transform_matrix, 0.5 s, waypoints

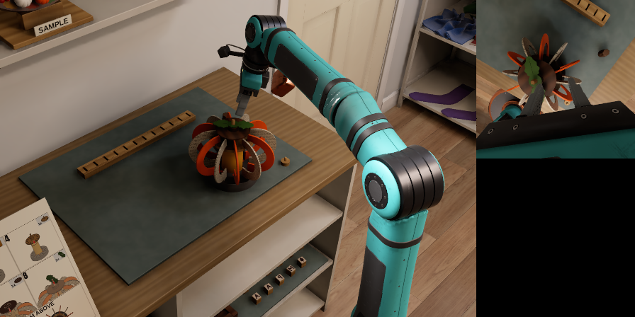R 683 -71 217, 15 19 -97, 79 -62 0, 48. Base. Camera -365 741 1176, 60 -46 -65, -59 -81 3
matrix: 0.601 0.786 0.148 0.683 0.762 -0.619 0.192 -0.071 0.242 -0.003 -0.970 0.217; gripper: 0.048
base: 0.000 0.000 0.000

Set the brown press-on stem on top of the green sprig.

matrix: 0.625 0.781 0.011 0.839 0.781 -0.625 0.013 -0.148 0.017 0.000 -1.000 0.090
